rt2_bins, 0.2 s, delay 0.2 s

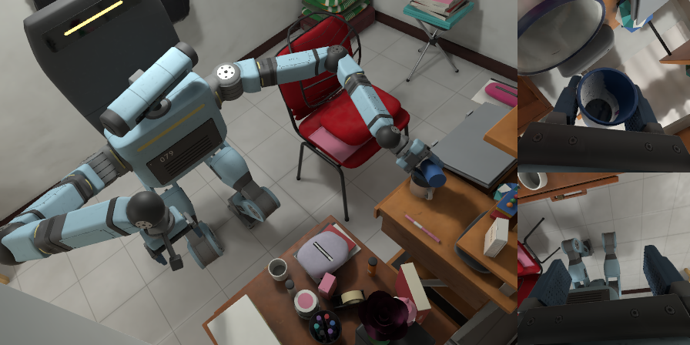R 577 -195 419, 0 0 -100, 0 -100 0, 94. L 774 550 143, 89 18 -41, 19 67 72, 54. Camera 1093 -133 1191, -56 22 -80, 60 77 -21

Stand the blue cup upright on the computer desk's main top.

0 128 128 128 128 128 128 0 140 123 134 178 160 116 135
